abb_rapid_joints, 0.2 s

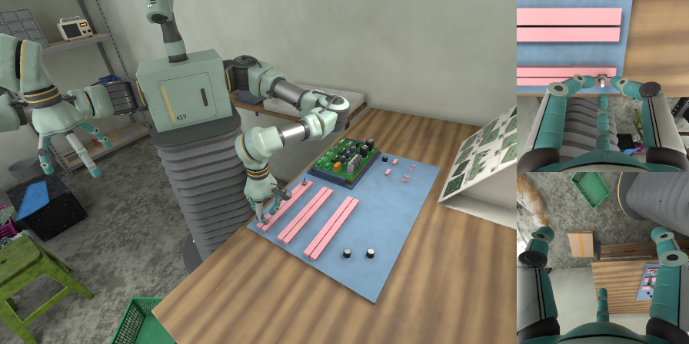R joints 111 59 -75 122 -119 144 104, 354 -283 318, 0 0 -100, 0 100 0, 142, tips 0 -82 147, 71 41 147, -71 41 147. L joints 76 33 -82 110 -140 116 10, 456 129 64, 0 0 -100, 89 -45 0, 27, tips 0 21 147, 19 -11 147, -19 -11 146. Torso joints 337. Base. Camera 996 19 624, -79 16 -59, 28 95 -12
T_ROB_R: MoveAbsJ [110.7,58.6,-74.8,122.2,-118.6,143.6,103.6], vmax, fine, tool0;
T_ROB_R: g_MoveTo 142.1;
T_ROB_R: Set_thumb [0.0,-81.8,146.7];
T_ROB_R: Set_index [70.7,40.8,146.7];
T_ROB_R: Set_middle [-70.7,40.8,146.7];
T_ROB_L: MoveAbsJ [75.8,32.9,-81.6,110.0,-140.2,116.3,10.0], vmax, fine, tool0;
T_ROB_L: g_MoveTo 26.8;
T_ROB_L: Set_thumb [0.0,21.2,146.7];
T_ROB_L: Set_index [18.6,-10.6,146.7];
T_ROB_L: Set_middle [-18.5,-10.9,146.4];
Set_torso [336.5];
Set_base [0.0,0.0,0.0];

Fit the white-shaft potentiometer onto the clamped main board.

T_ROB_L: MoveAbsJ [73.5,33.0,-82.3,109.5,-141.6,114.2,10.5], vmax, fine, tool0;
T_ROB_L: g_MoveTo 26.5;
T_ROB_L: Set_index [18.4,-10.6,146.6];
T_ROB_L: Set_middle [-18.6,-11.0,146.4];
Set_base [0.1,0.0,0.0];
